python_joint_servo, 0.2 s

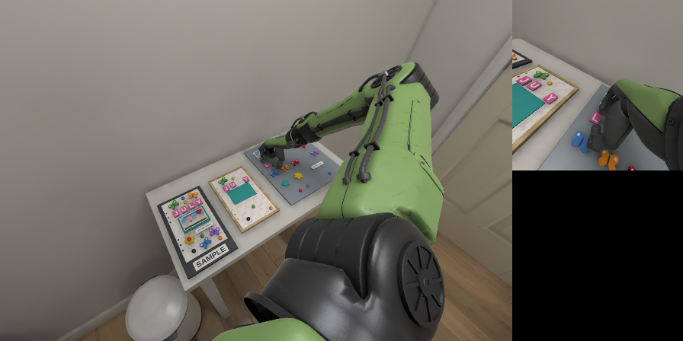R joints -51 98 80 18 115, 416 -532 17, 2 28 -96, 99 -15 -2, 18, tips 17 24 106, 17 70 107, 6 44 74, -10 40 66. Torso joints 666. Base. Head -51 48. Camera 99 -62 611, 42 -52 -75, -78 -63 0
arm.servo_j([-0.884, 1.705, 1.390, 0.320, 2.000])
arm.gripper.move(0.018)
arm.move_thumb(0.017, 0.024, 0.106)
arm.move_index(0.017, 0.070, 0.107)
arm.move_middle(0.006, 0.044, 0.074)
arm.move_ring(-0.010, 0.040, 0.066)
torso.move(0.666)
base.move(0.000, 0.000, 0.000)
head.move(-0.893, 0.841)

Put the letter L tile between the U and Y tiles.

arm.servo_j([-0.894, 1.715, 1.447, 0.174, 2.008])
arm.move_index(0.016, 0.070, 0.107)
arm.move_ring(-0.010, 0.040, 0.065)
head.move(-0.891, 0.841)
